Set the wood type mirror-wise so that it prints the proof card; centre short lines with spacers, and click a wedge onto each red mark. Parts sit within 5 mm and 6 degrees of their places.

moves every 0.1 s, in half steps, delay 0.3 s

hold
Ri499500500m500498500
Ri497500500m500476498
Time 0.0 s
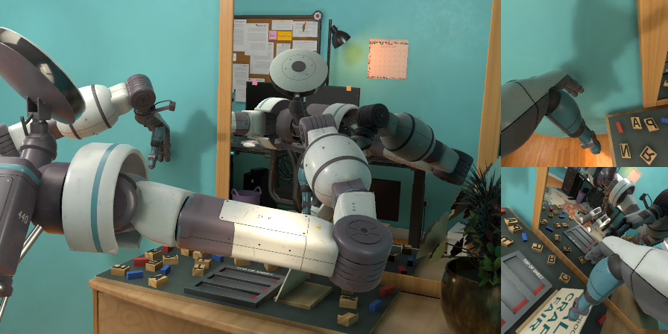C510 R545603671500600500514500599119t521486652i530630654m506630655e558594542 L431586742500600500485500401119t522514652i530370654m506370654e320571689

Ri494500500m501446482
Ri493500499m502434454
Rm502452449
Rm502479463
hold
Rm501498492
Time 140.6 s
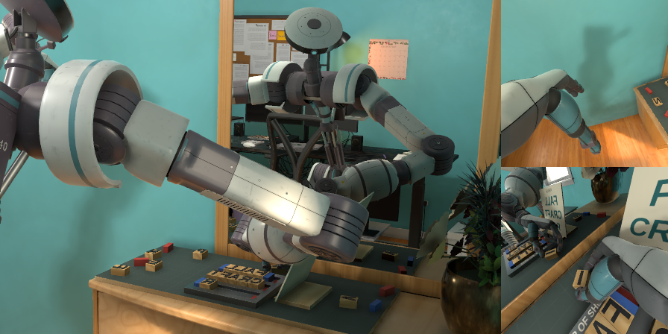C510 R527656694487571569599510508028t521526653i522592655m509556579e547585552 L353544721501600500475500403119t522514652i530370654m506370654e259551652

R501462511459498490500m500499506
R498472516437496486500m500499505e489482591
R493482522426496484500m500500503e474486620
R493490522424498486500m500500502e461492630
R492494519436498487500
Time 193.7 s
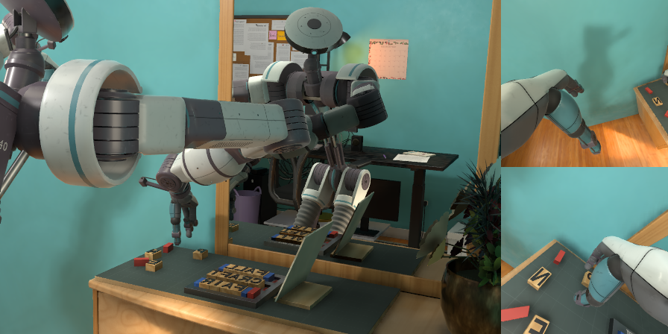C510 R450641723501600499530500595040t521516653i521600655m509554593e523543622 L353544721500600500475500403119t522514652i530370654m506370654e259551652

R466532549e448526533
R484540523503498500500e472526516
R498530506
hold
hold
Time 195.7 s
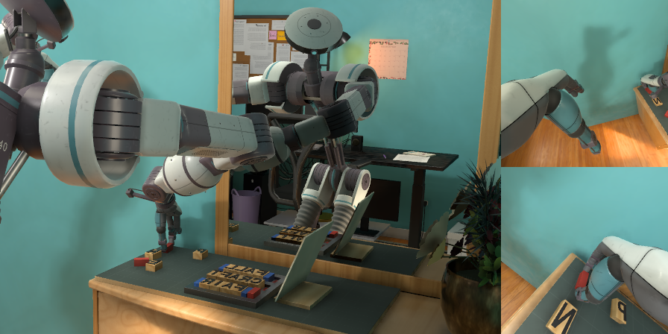C510 R437654741501600500526500597026t521525653i522588655m509554592e503553637 L353544721501600500475500403119t522514652i530370654m506370654e259551652

R522442482500502500500t501518497i502484497e532458485
R544442464i502483496m500500496e553458468
R564460449499504502500t501518497m500500496e569470452
R577482439499506502500m500500496e573482443
R581498434m500500496e573488438
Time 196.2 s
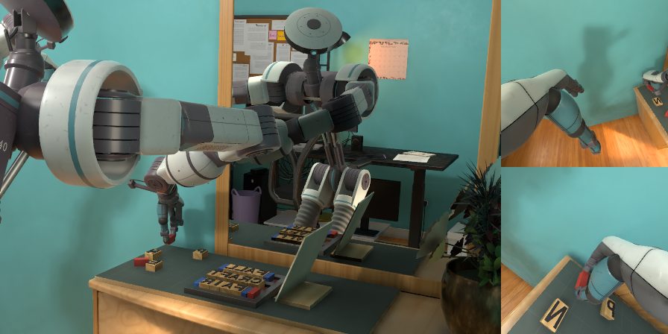C510 R440645739501600500526499596023t521527653i522587655m509553589e506548635 L352544722501600500475500403119t522514652i530370654m506370654e259551652

R581500434498504499500e571490434
R581500434498506499500t502517496m500500496e565494431
R581502434e562494429
R581500437499504502500e560486428
R581504434499506502500m500501498e556492427
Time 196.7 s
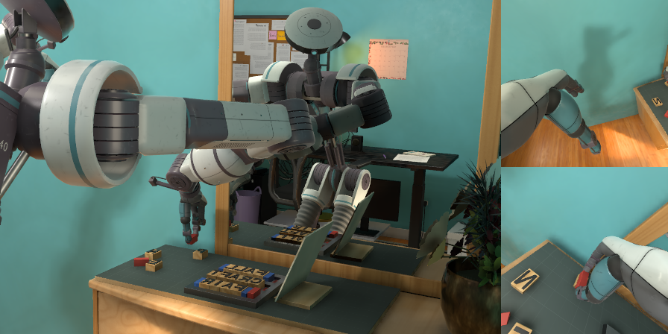C510 R461641722501600500531499595023t521527653i522587655m509554583e525543620 L353544721501600500475500403119t522514652i530370654m506370654e259551652

R581500437500506500500e552496421
R581498437498504499500e548492421
R581502434497504500500e546494416
R581500434499506502500e542494416
R579500435500506500500e538494413
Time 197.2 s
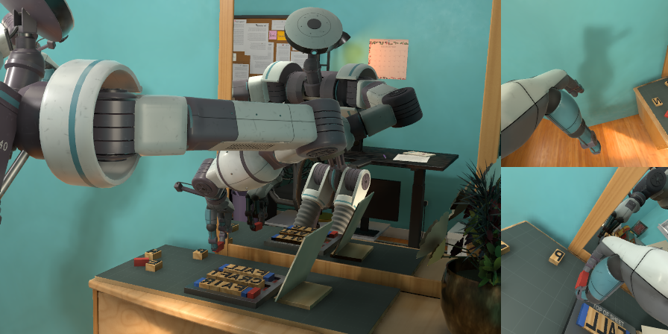C510 R483641704501600501535499594023t521527653i522587655m509555579e542541599 L353544722501600500475500403119t522514652i530370654m506370654e259551652

R579500435498504499500e534496412
R581502434498504499500e531496410
R579502435500506500500e526494413
R579502435
R576502440500504500500
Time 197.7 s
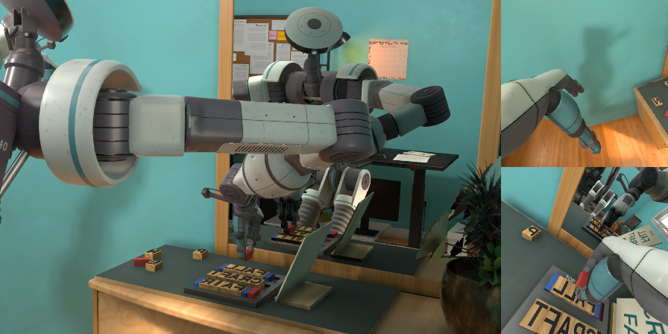C510 R503641688501600500539499592023t521527653i522587655m509555579e553540575 L353544721501600500475500403119t522514652i530370654m506370654e259551652

R553516455497504500500
R529528477
R511522493
hold
hold
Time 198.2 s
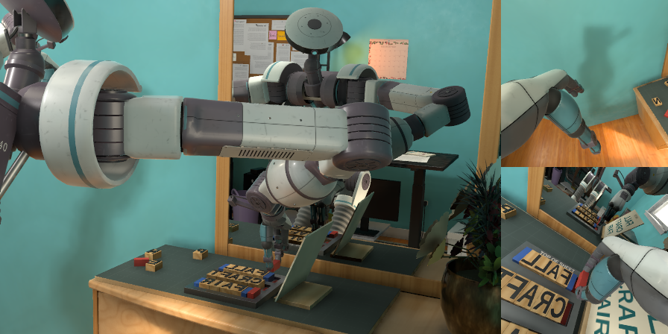C510 R523643671501600500543500591023t521527653i522587655m509555579e558540553 L353544721501600500475500403119t522514652i530370654m506370654e259551652

hold
hold
hold
R499510504501502498500
R498518506503504500500
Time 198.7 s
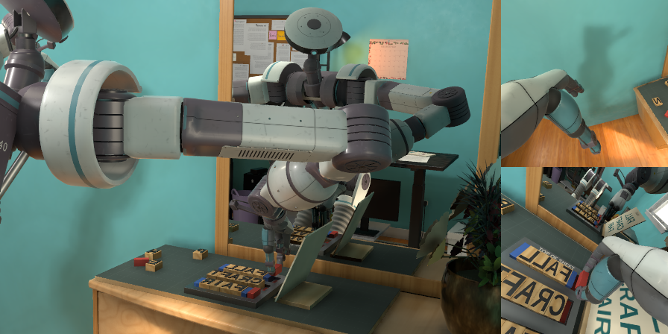C510 R524645671501600499543500590023t521527653i522587655m509555579e558540553 L353544721501600500475500403119t522514652i530370654m506370654e259551652

R498522503
R499518502e497500513
R500514500
R502510501
R500510500
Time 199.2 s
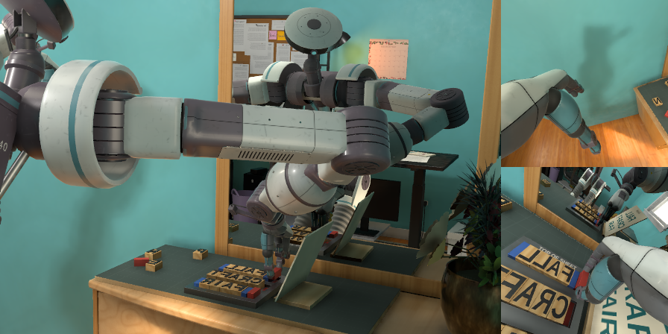C510 R524649672501600500544499590023t521527653i522587655m509555579e558542554 L353544721500600500475500403119t522514652i530370654m506370654e259551652

R500506500
R500504500
hold
hold
hold
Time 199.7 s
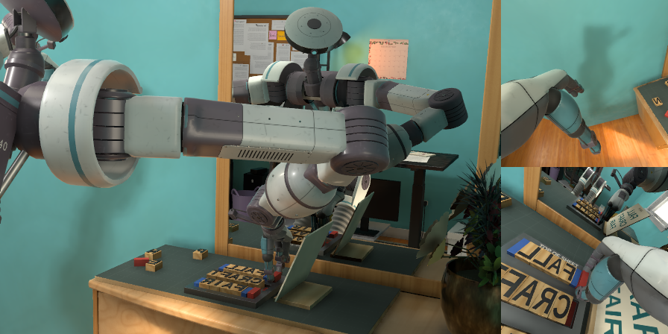C510 R524652672501600500544499590023t521527653i522587655m509555579e557542556 L353544721500600500475500403119t522514652i530370654m506370654e259551652

Rt501509499i501491499
R500502500t501500500i500499500
Rt500499500i500501500
R500500500
Rt500499500i500501500
R500498500t500499500
Rt500495500i499505500m500500501
R500494500t500495500i499506500m500499507
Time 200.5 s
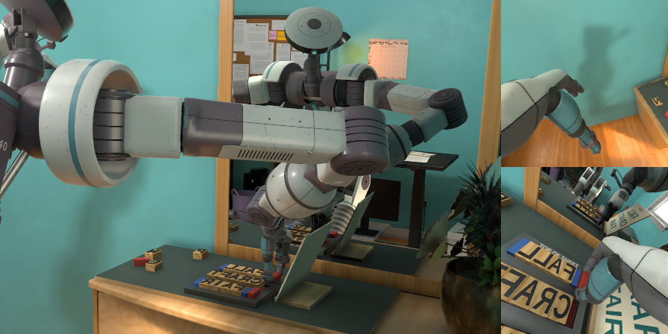C510 R524652672501600500544499590026t522525653i522589655m509555579e557542556 L353544721501600500475500403119t522514652i530370654m506370654e259551652

R497476500t500497500m500500507
R488456503500498500500i500502500m500500508
R458452515500492500500m500500507
R426460523500486500500m500500506e494486536
R405476532498482499500e490490558
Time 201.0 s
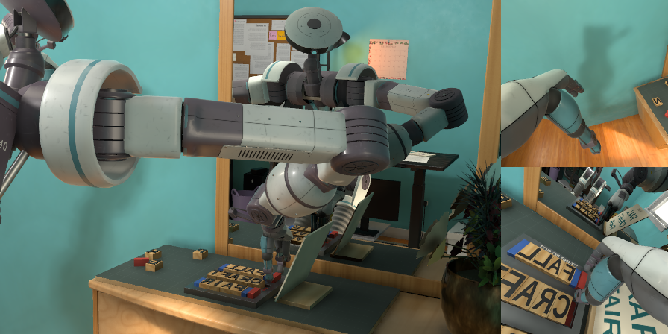C510 R524651672501600500544499590033t521521653i521594655m509554583e558541555 L353544721500600500475500403119t522514652i530370654m506370654e259551652

R399492534497482500500e484498572
R397500533499482502500m500500501e480500576
R397500533500480500500e480500573
R397498533500480500500e474506574
R397500530500480500500e471506574
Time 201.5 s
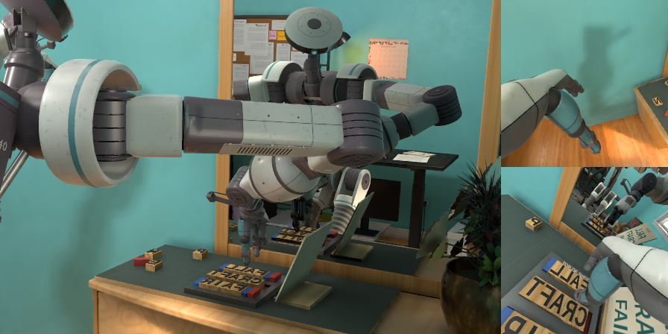C510 R507641677502600500534499594033t521521653i521595655m509554592e556539565 L353544721500600500475500403119t522514652i530370654m506370654e259551652

R398502532502480501500e467504576
R397504533499482502500e465506577
R397498533499482502500e458506579
R397500533500480500500e457502576
R398502532502480501500e453504575
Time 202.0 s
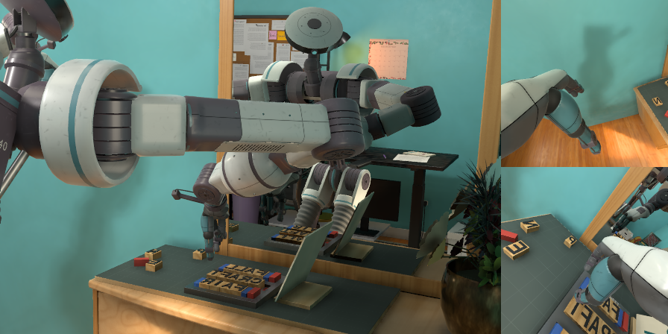C510 R479641686502600500516499599033t521521653i521595655m509554593e548540586 L353544721500600500475500403119t522514652i530370654m506370654e259551652

R397498533502480501500e450504573
R398500532500482500500e444506573
R398502532500482500500e445506569
R400510533502480501500e438510568
R407520531502482501500e443514559
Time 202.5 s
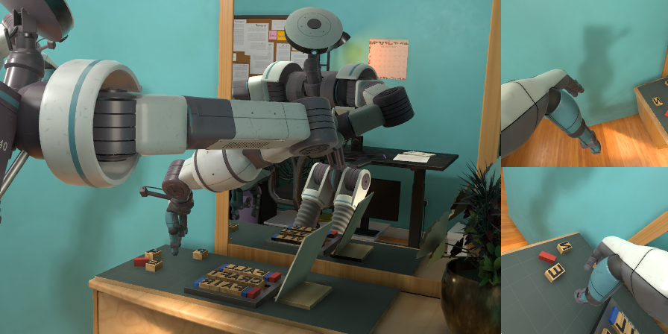C510 R448641696501600500496500600033t521521653i521595655m509554593e536541608 L353544721500600500475500403119t522514652i530370654m506370654e259551652

R438534520502488501500e455526541
R474544507e479530517
R496530502e496522502
hold
R501500498500500500500
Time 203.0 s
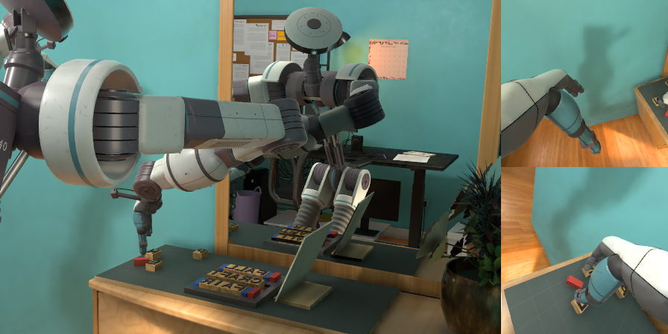C510 R424644704501600500481500598033t521521653i521595655m509554593e520544625 L353544722500600500475500403119t522514652i530370654m506370654e259551652

hold
hold
R499518502t500502500i500497500
R500534500t500505500i501494500
R500530500
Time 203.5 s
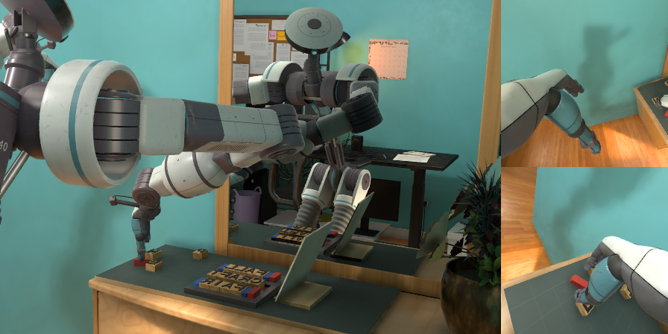C510 R422649704501600500480500598033t521521653i521595655m509554593e519547625 L353544721500600500475500403119t522514652i530370654m506370654e259551652

R500514503t500504500i501494500
Rt500504500i500494500
Rt500504500i500494500
R501500498t500504500i501494500
R501502498t500504500i501494500
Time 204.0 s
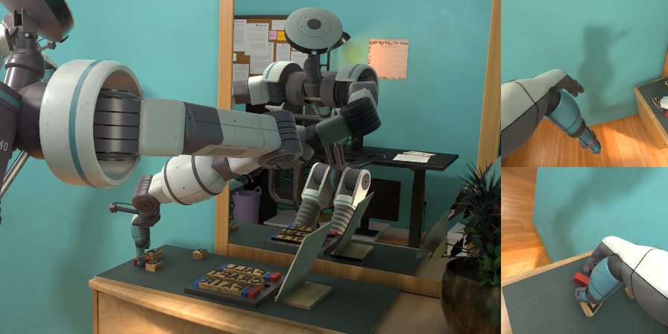C510 R422655704501600500480500598026t522525653i523589655m509554593e519551625 L353544722500600500475500403119t522514652i530370654m506370654e259551652

Rt500504500i501494500
R500502500t499505500i500494500
Rt499505500i500494500
R500502500t500505500i501494500
Rt500505500i501494500
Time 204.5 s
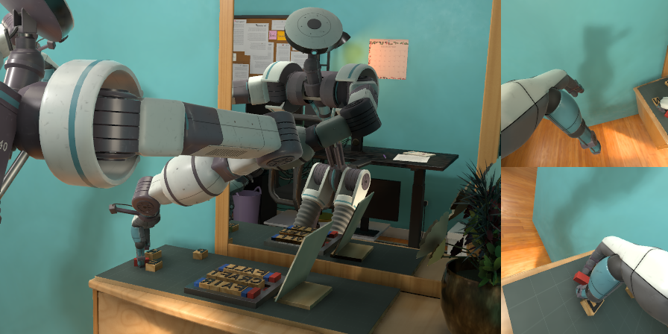C510 R422655704501600500481500598016t522531653i524580655m509554593e519551625 L353544721501600500475500403119t522514652i530370654m506370654e259551652

Rt500505500i501494500
R500502500t500503499i500496499
R500498500t501509497i501491496m500500497
R500482500t502515495i503485494m500499496
R503460500500502500500t502518495i503483494e506470499
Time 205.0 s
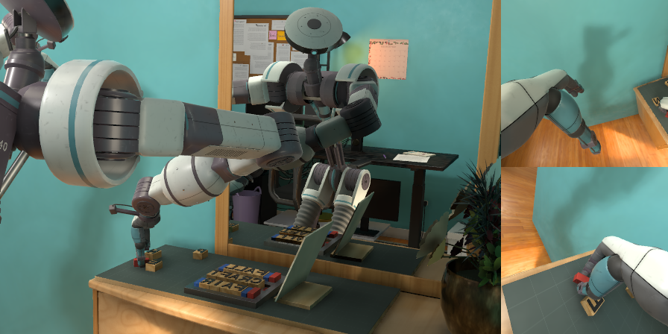C510 R422656704501600500481500598006t521537654i524572656m509554593e519552625 L353544721501600500475500403119t522514652i530370654m506370654e259551652

R517440491500512500500i503483494m500500496e519460489
R536434477500526500500m500500496e529468477
R560454463499544502500m500500496e539486464
R579476455500558500500m500500496e540500460
R587494452498564499500e537512460
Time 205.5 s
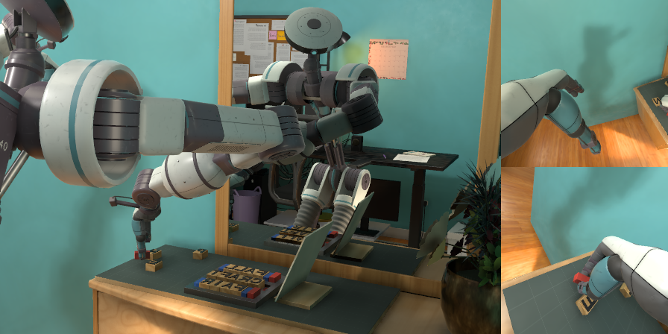C510 R423650704501600501482500598003t521539653i525571655m509553589e521547624 L353544722501600500475500403119t522514652i530370654m506370654e259551652

R587500452498564499500m500500496e527514466
R585512450498564499500e526518467
R580522454500560497500m500501497e518524474
R560548466498544496500e507534485
R536568480497528498500e495540496
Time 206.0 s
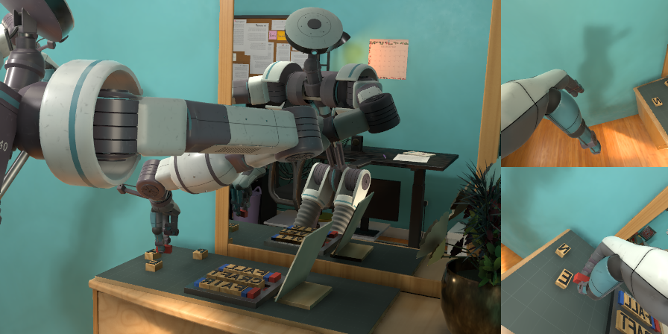C510 R442641693500600500529500596003t521539653i525571655m509554583e531547613 L353544721501600500475500403119t522514652i530370654m506370654e259551652

R517564491m500501499e493532502
R505542497
R500520500
hold
hold
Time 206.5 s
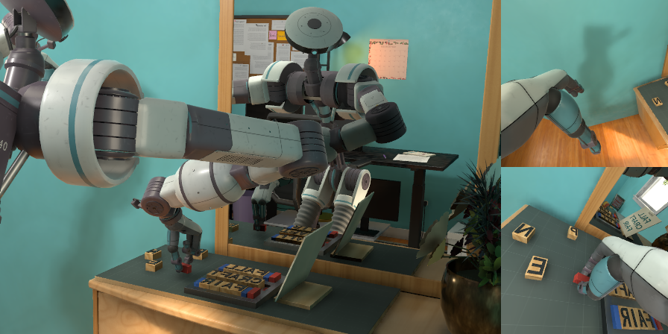C510 R458653684500600499565500576004t521539653i525571655m509555579e533555609 L353544721500600500475500403119t522514652i530370654m506370654e259551652

hold
R500502500t502512497i501487496
Rt501504499i501496499
Rt500499500i501500500
Ri500501500
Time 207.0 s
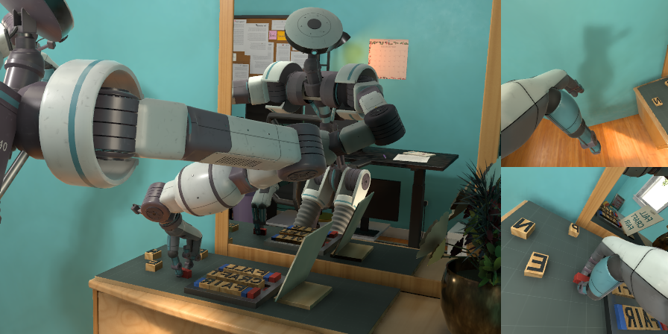C510 R458656684501600499565500576004t521539653i525571655m509556579e532557609 L353544721501600500475500403119t522514652i530370654m506370654e259551652

R500500500t500499500
Ri499501500
Rt500497500i500503500
R500496500t500493500i499509499m500499503
R500482500500496500500t501490500i499513499m500500505
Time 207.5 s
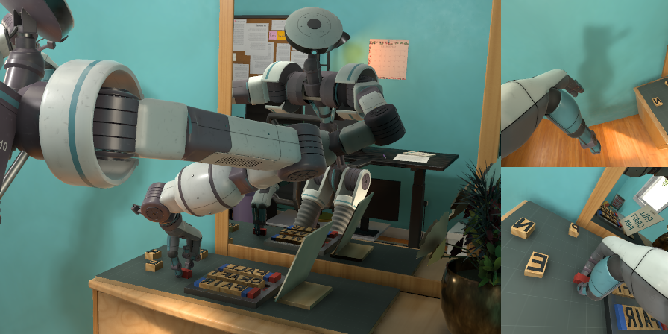C510 R458656684501600499565500576007t521537653i524573655m509556579e532557609 L353544721501600500475500403119t522514652i530370654m506370654e259551652

R500468500500486500500t501489500i498513500m500497507
R500468500500462500500t500490500i498512500m500499509e527464473
R500480500500440500500t500490500i498511500m500500508e539458457
R500488500502428501500t500490500i499510500m500501506e540460450
R501494498500426503500t500494500e537462450
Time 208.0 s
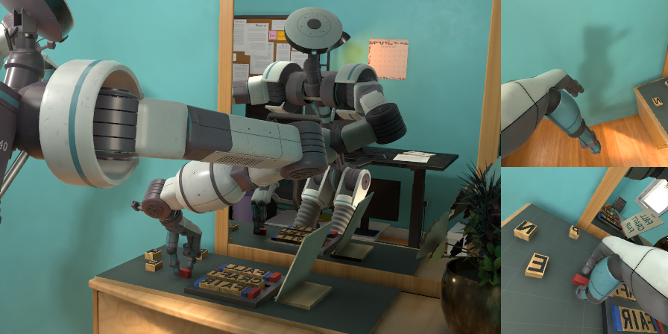C510 R458652684501600499561500579023t521527653i523586655m509554584e534555608 L353544722501600500475500403119t522514652i530370654m506370654e259551652

R501494498500426503500t500498500
R500496500500424503500t500501500e522460466
R500496500500424503500
R500498500499426502500e495430509
R498500499498434503500
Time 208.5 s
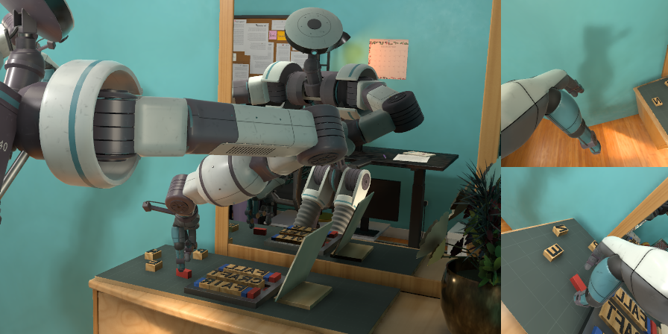C510 R458649684502600500502500600041t521515653i521598655m509554593e543544597 L353544721501600500475500403119t522514652i530370654m506370654e259551652

R499496502498442503500
R502498501499452502500e451402558
R502498501499468502500e456426549
R502502501499482502500e465448538
R505500504500488500500e480472522
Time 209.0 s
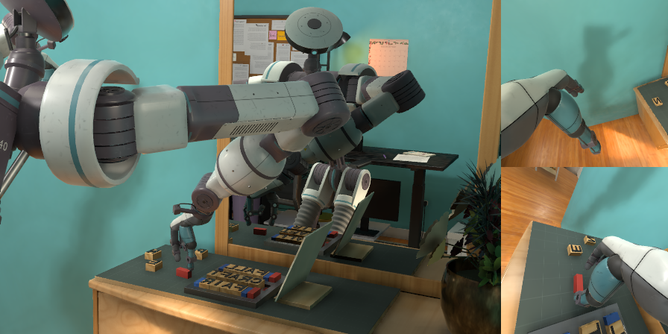C510 R457648683501600500441500581040t521516653i521599655m509554593e540525601 L353544721500600500475500403119t522514652i530370654m506370654e259551652

R505500504500488500500
R500506497500488500500e503512500
R497500500500492500500e507512495
Re504504498
hold
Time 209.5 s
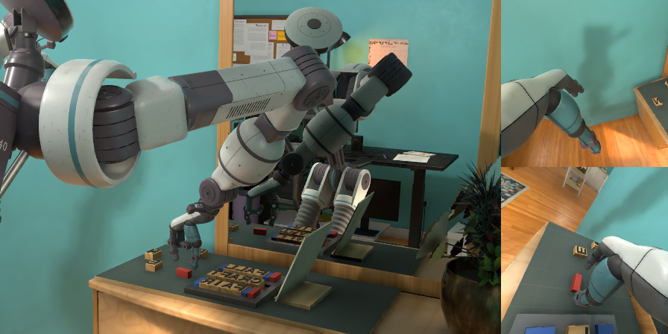C510 R458648684500600501426500567040t521516653i521599655m509554593e533514608 L353544721500600500475500403119t522514652i530370654m506370654e259551652

hold
R498504496500488500500t500503500i500497500
R499514492498478499500t500505500i500495500
R506522492497484500500t500505500i500495500e531580468
R503520500t500504500i500495500e515550481
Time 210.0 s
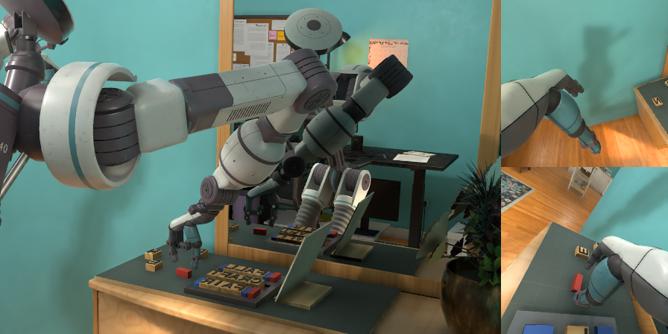C510 R458648684500600501424500565040t521516653i521599655m509554593e534515608 L353544722501600500475500403119t522514652i530370654m506370654e259552652

R500522497t500504500i501494500e507534491
R497516500i501494500e505524494
Rt500504500i500494500e504520495
R502500501503500500500t500504500i500495500e505514491
Rt500499500i500499500e506516489
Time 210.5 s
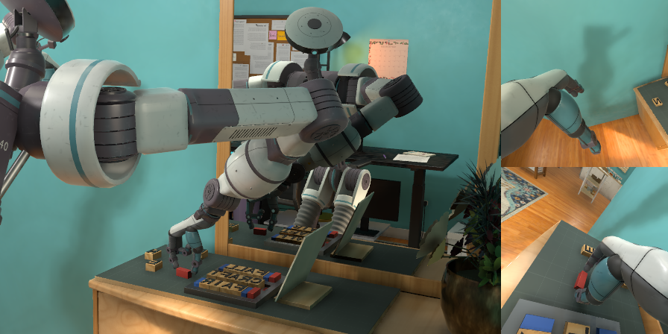C510 R458652683500600500417501556031t521522653i522593655m509554593e541532601 L353544721500600500475500403119t522514652i530370654m506370654e259551652

R501500498t501506499i501493498m500500499
R499480502t501513498i502487497m500500496e510510485
R503458500500502500500t502518497i503483496e517500472
R526444487500516500500m500500496e530490447
R550440476500534500500t501518496i502483496m500500496e539480421
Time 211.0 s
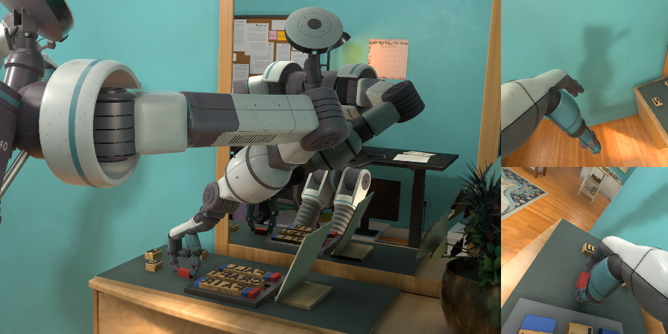C510 R458654683501600501417500556026t521524653i522587655m509554592e542536599 L353544721500600500475500403119t522514652i530370654m506370654e259551652

R567460467499548502500m500500496e546504401
R578482463500554503500m500500496e545538385
R586500459500560500500e541546381
R592498461501564498500t502517497m500500496
R592500458500566500500
